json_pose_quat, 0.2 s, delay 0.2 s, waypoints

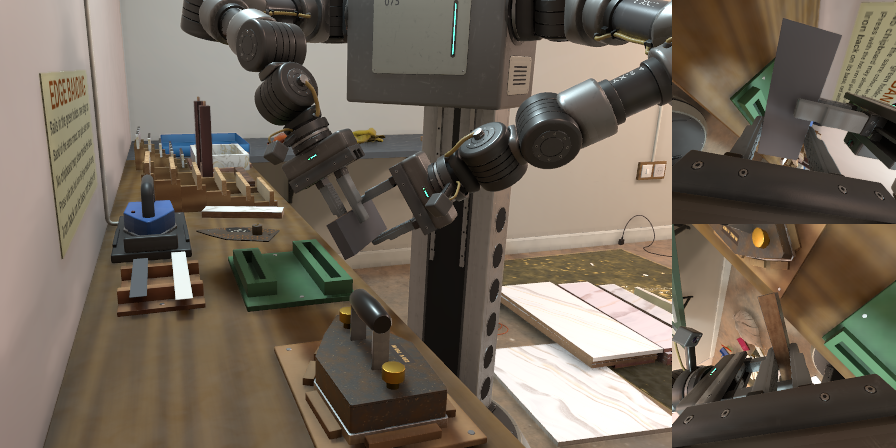R 503 113 149, -14 51 -85, 22 -82 -53, 16. L 463 116 139, 22 -82 -53, 14 -51 85, 54. Camera 1179 590 367, -77 -58 -26, -60 80 1
{"right": {"position": [0.503, 0.113, 0.149], "rotation": [0.273, -0.953, -0.127, 0.036], "gripper": 0.016}, "left": {"position": [0.463, 0.116, 0.139], "rotation": [0.482, 0.866, 0.115, 0.062], "gripper": 0.054}}

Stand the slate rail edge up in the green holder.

{"right": {"position": [0.502, 0.113, 0.150], "rotation": [0.273, -0.953, -0.128, 0.034], "gripper": 0.000}, "left": {"gripper": 0.068}}
